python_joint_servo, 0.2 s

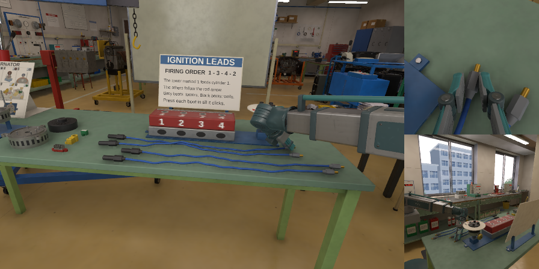R joints 46 80 93 55 -51 -87 -77, 328 -545 24, -60 -49 -63, -61 79 -4, 19. Torso joints 582. Base. Camera 612 288 389, 7 -92 -38, -100 -9 3
arm.servo_j([0.809, 1.400, 0.093, 0.055, -0.882, -1.516, -1.344])
arm.gripper.move(0.019)
torso.move(0.582)
base.move(0.000, 0.000, 0.000)

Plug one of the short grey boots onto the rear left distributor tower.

arm.servo_j([0.798, 1.400, 0.090, 0.052, -0.861, -1.538, -1.357])
arm.gripper.move(0.000)
